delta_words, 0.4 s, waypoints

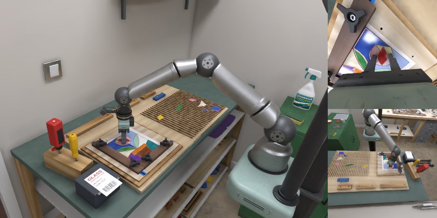R -126 714 907, 0 100 0, -15 0 99, 36. Base. Camera 762, 4 51 86, 100 -8 0

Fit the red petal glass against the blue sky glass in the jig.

R up 6 tipaway 0 open 1 B500500500
